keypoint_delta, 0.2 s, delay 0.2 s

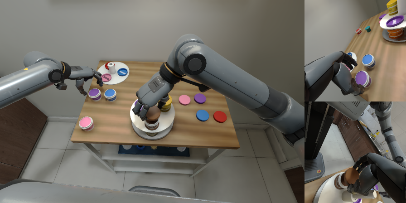R -2 421 258, -7 99 8, -85 -1 -53, 47, tips 16 13 123, 26 78 124, 6 75 124, -13 42 56. L -272 515 437, 1 100 1, -69 2 -73, 62, tips 17 -7 123, 27 -86 125, 6 -86 125, -13 -40 67. Base. Head 5 55. Camera 590, 0 82 57, 100 0 0

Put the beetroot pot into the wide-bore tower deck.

R500512498487500496512501512t503532493i499485497m500486496r500500501 L500513501502499503495500497t500501500i500499500m500499500r500500500 E499500
